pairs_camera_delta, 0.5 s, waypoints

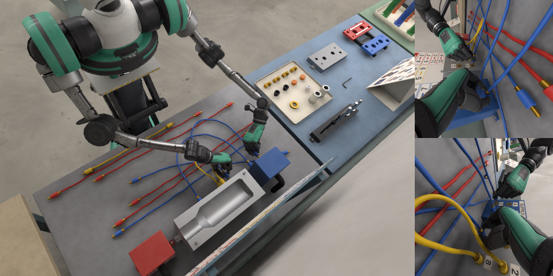R 76 152 1080, 31 83 46, 79 -49 36, 4, tips 15 34 124, 15 61 125, 6 45 63, -10 43 55, -22 42 51. L 215 63 1141, 33 83 45, 79 -50 35, 5, tips 15 -33 124, 16 -61 125, 7 -45 62, -10 -43 56, -22 -42 51. Base. Camera 1068, 10 -45 -89

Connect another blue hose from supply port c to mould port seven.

R: position x=+1 y=+3 z=-1 rotation rx=+1.0 ry=-0.5 rz=-0.2 grip=-4 thumb thumb_x=+2 thumb_y=+17 thumb_z=-6 index index_x=+3 index_y=-18 index_z=-6 middle middle_x=+0 middle_y=+0 middle_z=+0 ring ring_x=+0 ring_y=+0 ring_z=+0 little little_x=+1 little_y=-1 little_z=+0 | L: position x=+1 y=+5 z=-1 rotation rx=+1.1 ry=-0.7 rz=-0.7 grip=-5 thumb thumb_x=+1 thumb_y=-7 thumb_z=-2 index index_x=+0 index_y=+7 index_z=-2 middle middle_x=+0 middle_y=+0 middle_z=+1 ring ring_x=+0 ring_y=+1 ring_z=+0 little little_x=+0 little_y=+0 little_z=+0
